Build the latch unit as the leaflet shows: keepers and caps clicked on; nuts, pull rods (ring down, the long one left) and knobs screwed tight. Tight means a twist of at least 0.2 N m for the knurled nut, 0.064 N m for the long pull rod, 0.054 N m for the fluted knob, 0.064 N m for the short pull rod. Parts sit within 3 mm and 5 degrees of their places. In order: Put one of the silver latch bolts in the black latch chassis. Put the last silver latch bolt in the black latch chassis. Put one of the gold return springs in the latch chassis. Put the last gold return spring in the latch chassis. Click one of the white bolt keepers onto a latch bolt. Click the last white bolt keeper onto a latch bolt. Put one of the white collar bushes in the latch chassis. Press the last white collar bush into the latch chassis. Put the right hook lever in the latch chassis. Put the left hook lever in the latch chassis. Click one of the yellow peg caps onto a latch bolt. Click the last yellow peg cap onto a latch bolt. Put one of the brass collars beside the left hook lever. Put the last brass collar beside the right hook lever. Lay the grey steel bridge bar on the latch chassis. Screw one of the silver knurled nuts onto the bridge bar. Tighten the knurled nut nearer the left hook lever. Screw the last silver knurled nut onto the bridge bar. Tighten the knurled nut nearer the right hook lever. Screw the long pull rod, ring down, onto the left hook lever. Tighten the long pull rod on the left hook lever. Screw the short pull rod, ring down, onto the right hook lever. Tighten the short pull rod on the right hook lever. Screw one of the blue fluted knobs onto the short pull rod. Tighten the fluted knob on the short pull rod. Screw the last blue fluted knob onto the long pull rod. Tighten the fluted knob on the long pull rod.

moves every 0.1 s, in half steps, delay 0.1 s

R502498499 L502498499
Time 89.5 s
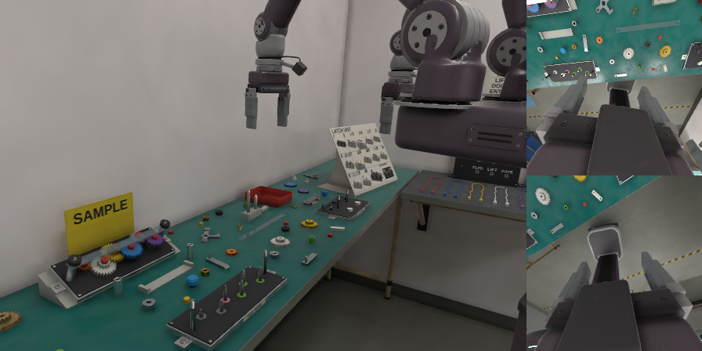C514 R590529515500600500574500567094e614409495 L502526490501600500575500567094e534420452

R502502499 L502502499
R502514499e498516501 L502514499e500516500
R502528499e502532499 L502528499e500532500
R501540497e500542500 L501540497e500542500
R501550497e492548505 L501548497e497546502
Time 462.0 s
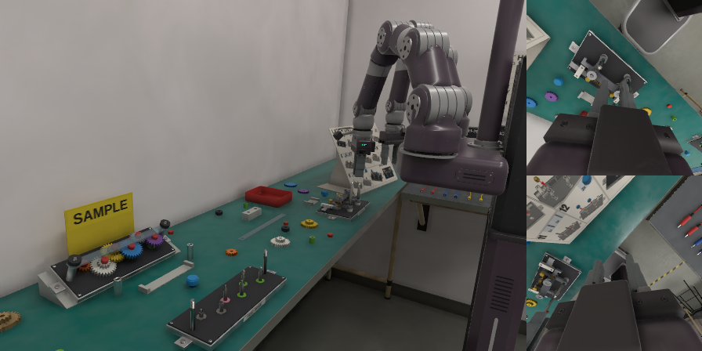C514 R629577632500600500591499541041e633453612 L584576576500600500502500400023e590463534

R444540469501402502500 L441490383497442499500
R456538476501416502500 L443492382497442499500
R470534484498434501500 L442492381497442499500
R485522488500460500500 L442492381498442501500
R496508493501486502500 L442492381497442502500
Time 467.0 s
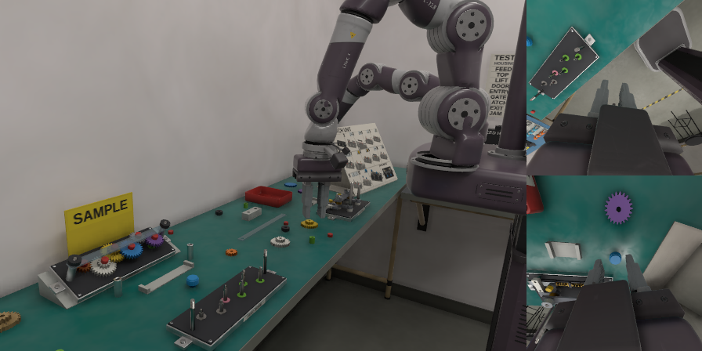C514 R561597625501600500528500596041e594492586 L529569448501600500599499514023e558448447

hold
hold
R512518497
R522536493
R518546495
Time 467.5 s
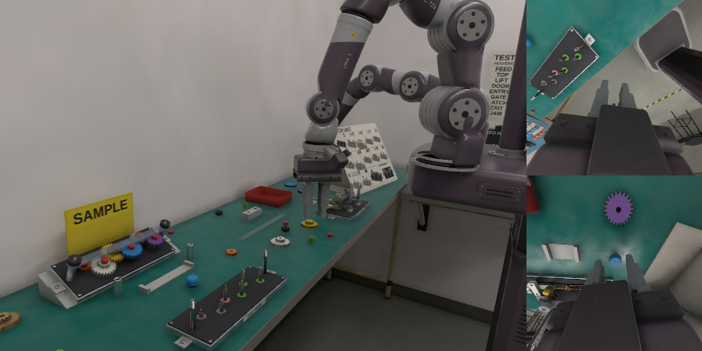C514 R562600624500600500528500596041e594493587 L529569448501600500599499514023e558448447

R508542497
R502526499
hold
R502498499
hold
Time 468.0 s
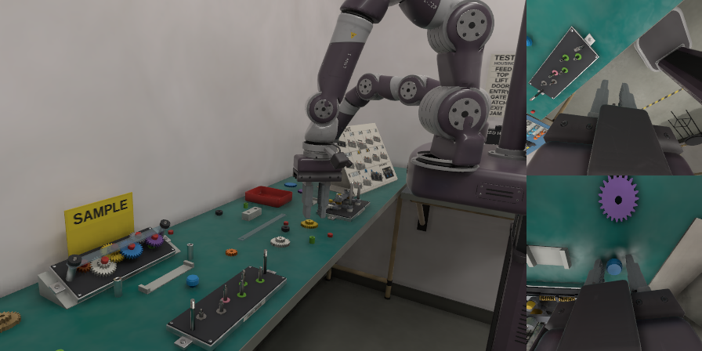C514 R564609624500600500528500596041e594499588 L529569448501600500599499514023e558448447

hold
hold
R502498499501500502494
hold
R501498497500500500494
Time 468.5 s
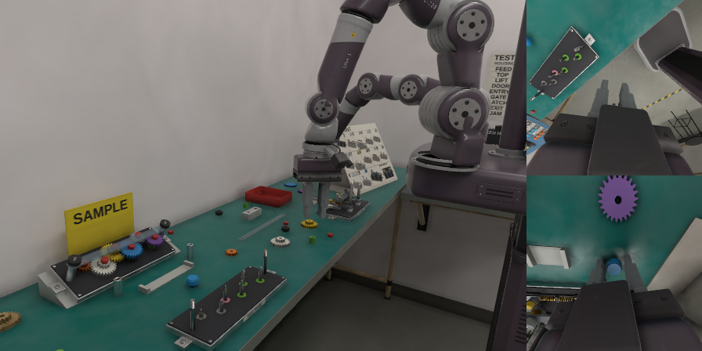C514 R564609624499600501528500596035e594499588 L529569448501600500599499514023e558448447

hold
R502498499500500500494
hold
hold
R502498499500500500494
R502476499500500500494
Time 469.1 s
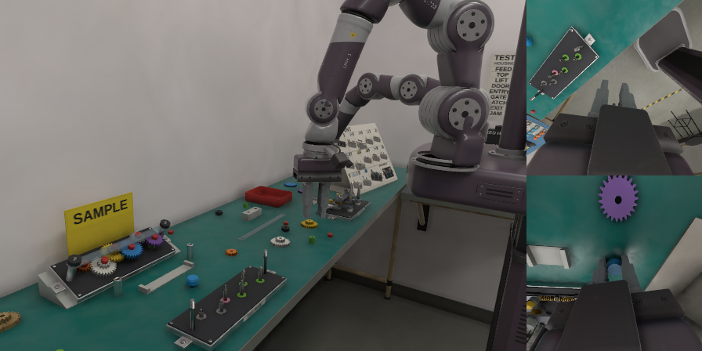C514 R564609624499600501528500596027e594499588 L529569448501600500599499514023e558448447

R502438499
R502418489500480500500
R504424473499442498500
R510440460499416498500
R517452449499408498500
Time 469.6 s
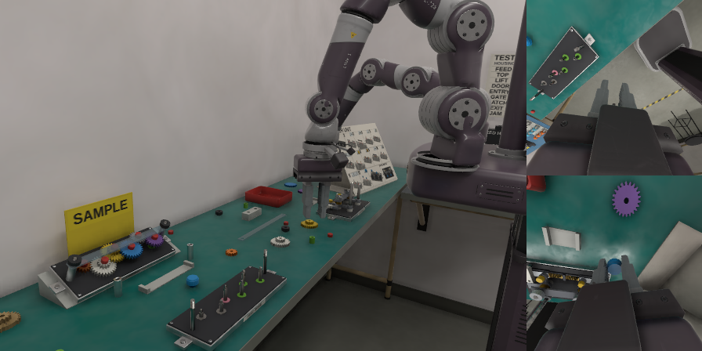C514 R565595621499600501509499600027e595485585 L529569448501600500599499514023e558448447

R527462442499408498500
R536468441500408500500
R542472444500408500500
R546476446499406498500
R549478447499406498500
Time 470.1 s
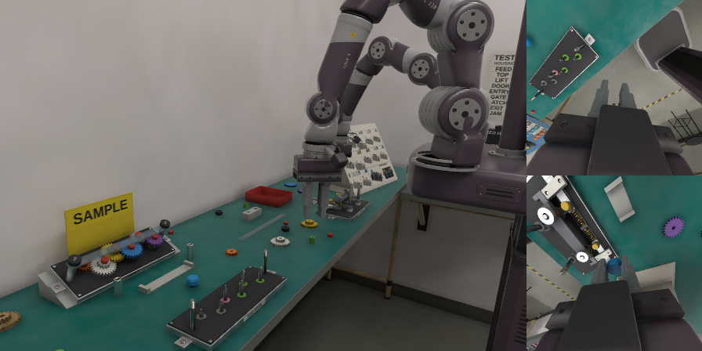C514 R572585607499600501430498572027e599469578 L529569448501600500599499514023e558448447

R551482446499408498500
R552484447499408498500
R552488447499408498500
R544498455497422499500
R530510469497444499500
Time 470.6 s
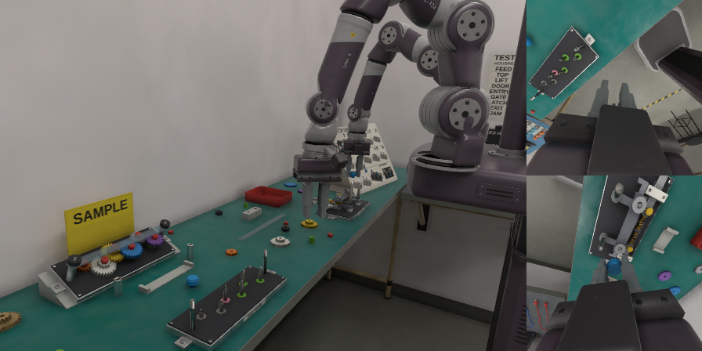C514 R584581594499600501400499500027e604459572 L529569448501600500599499514023e558448447

R518512484500466500500
R508506495500486500500
Re494498506 Le502500499
R502498499500500500500
hold
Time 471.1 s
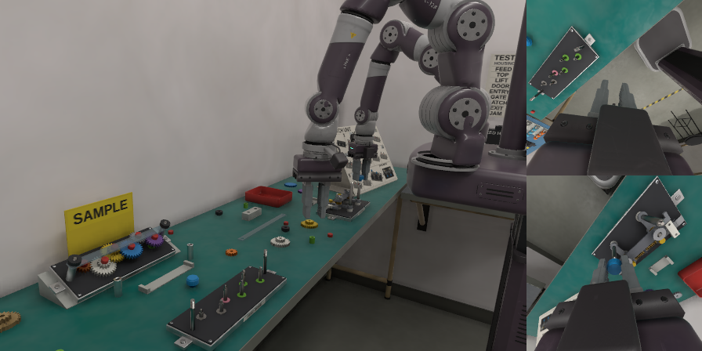C514 R590582589500600500407500464027e604459572 L529569448501600500599499514023e558448447

hold
hold
R502502499
R502506499501500502500
R502508499
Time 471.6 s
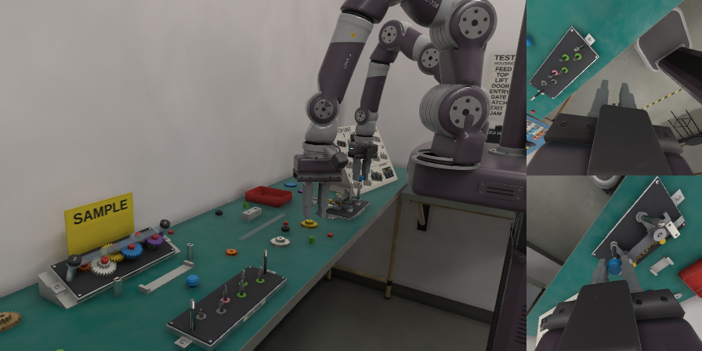C514 R590583588500600500407500464027e604459573 L529569448501600500599499514023e558448447

R502506499
R502504499
R502502499
R502502499
R502502499
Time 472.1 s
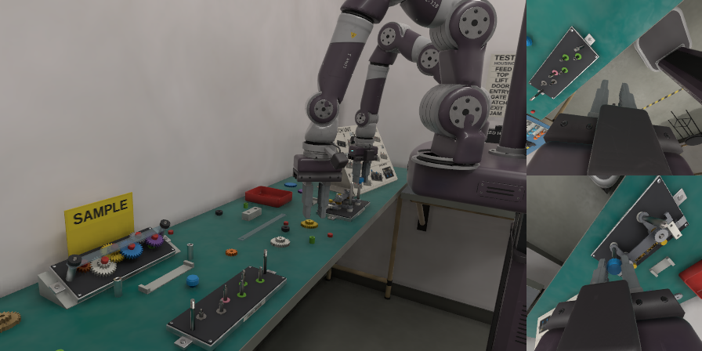C514 R590585588499600500407499464027e603461573 L529569448501600500599499514023e558448447

hold
hold
R500500500500548500500
R500500500500598500500
R500500500500616500500
R500500500500618500500
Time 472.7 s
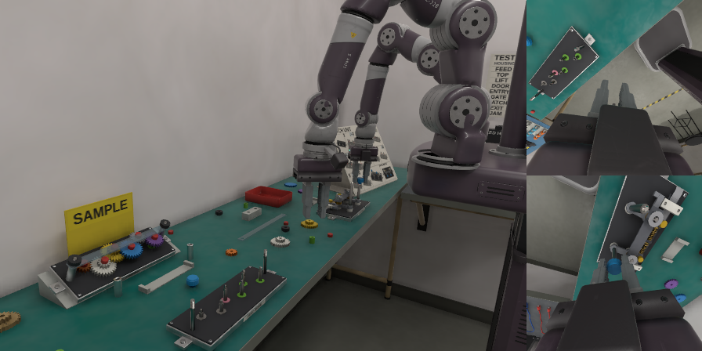C514 R590585588499600500400499510027e603461573 L529569448501600500599499514023e558448447

R500500500500618500500
R500500500500618500500
R502500499500616500500
R503500501500616500500
R503500501500618500500
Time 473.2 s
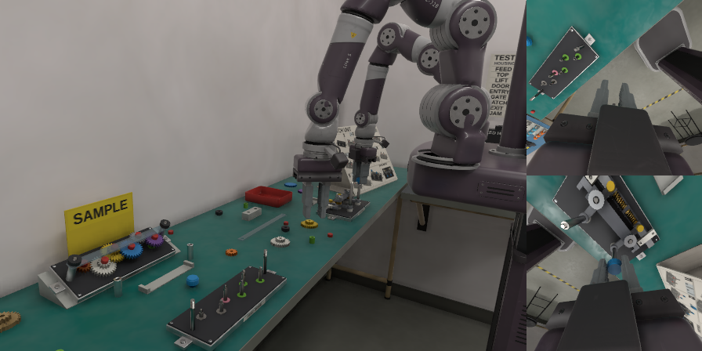C514 R589585588500600501464499593027e603461573 L529569448501600500599499514023e558448447

R503500501500618500500
R503500501500616500500
R503500501500618500500
R502500499500616500500
R502500499500616500500
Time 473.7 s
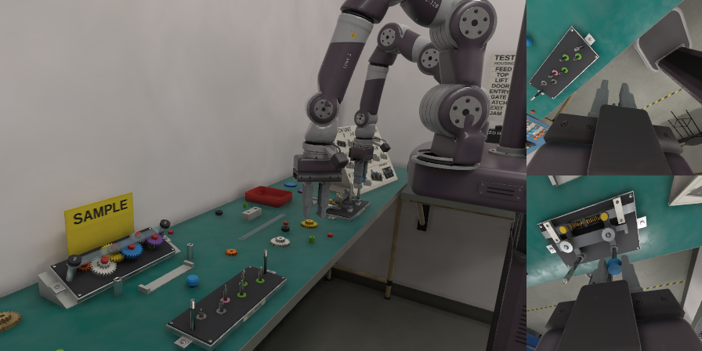C514 R589585589500600500568500574027e603461573 L529569448501600500599499514023e558448447

R503500501500618500500
R503500501500618500500
R502500499500616500500
R502500499500616500500
R502500499501618502500
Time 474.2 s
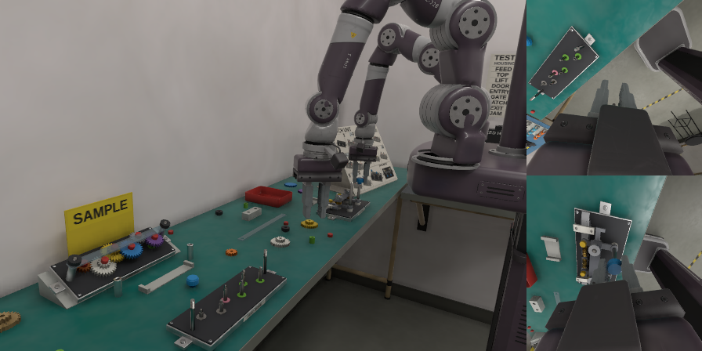C514 R590585589500600500596500473027e603461573 L529569448501600500599499514023e558448447

R502500499501618502500
R502500499500616500500
R502500499500616500500
R502500499500618500500
R502500499500618500500
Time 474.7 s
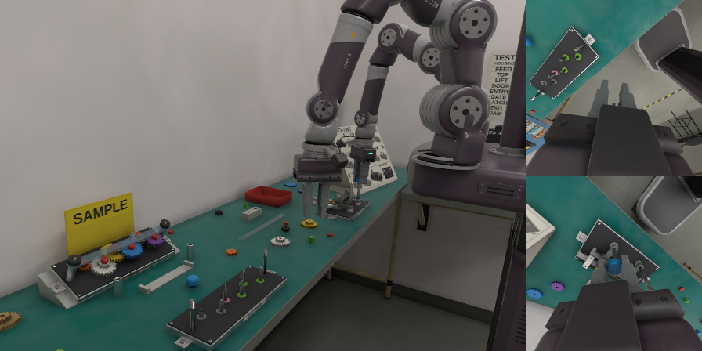C514 R590585589500600500519500402027e604461573 L529569448501600500599499514023e558448447

R502500499500618500500
R502500499500608500500
R502500499502568499500
hold
hold
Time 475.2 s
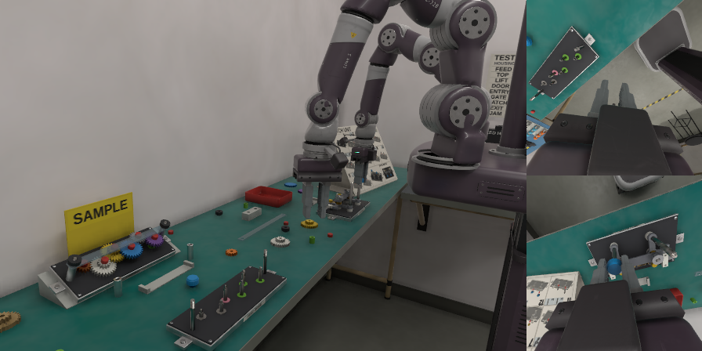C514 R590585588500600500438500422027e604461573 L529569448501600500599499514023e558448447

hold
R502500499500500500515
R502500499500500500510
hold
hold
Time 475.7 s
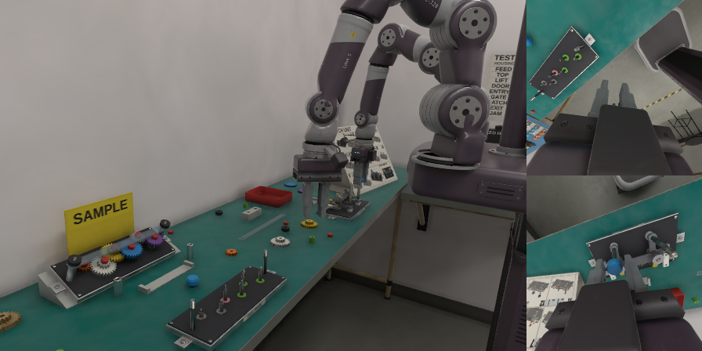C514 R590585588500600500438500422037e603461573 L529569448501600500599499514023e558448447

R502498499501474502500
R502498499501426502500
R503498501500392500500
R502498499500382500500
R502500499500382500500
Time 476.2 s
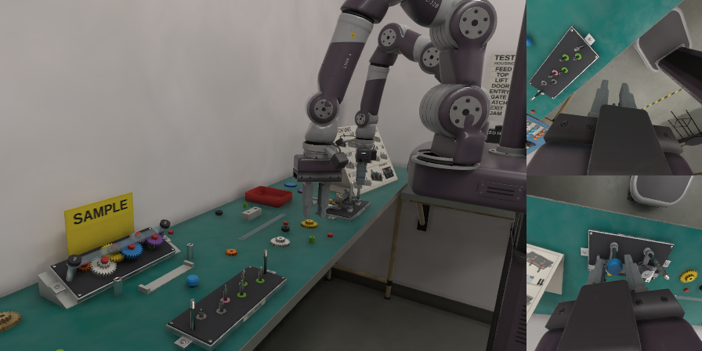C514 R590585589500600501492500400037e604461573 L529569448501600500599499514023e558448447

R502500499500382500500
R502498499500382500500
R500498500500382500500
R500498500500382500500
R502498499500382500500
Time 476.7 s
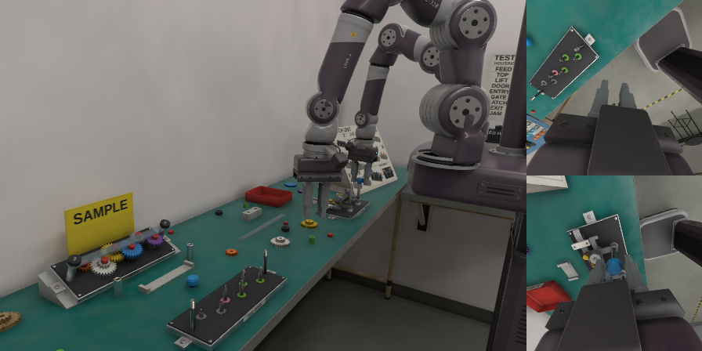C514 R590585589500600501586501449037e604461573 L529569448501600500599499514023e558448447

R502498499500382500500
R502498499500382500500
R502498499500382500500
R503498501500382500500
R503498501500382500500
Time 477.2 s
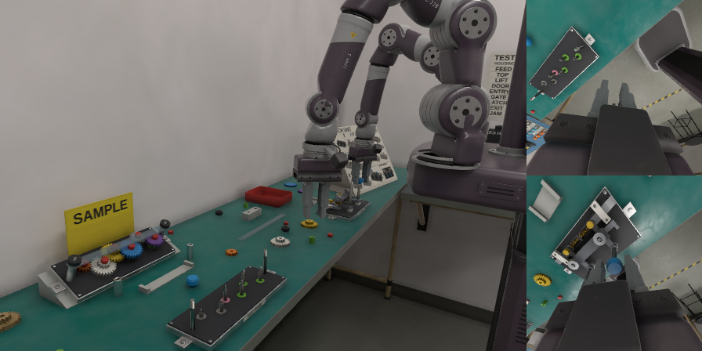C514 R590585588499600501584500555037e604461573 L529569448501600500599499514023e558448447

R502498499500382500500
R502498499502382499500
R502498499502382499500
R502498499500382500500
R502498499500382500500
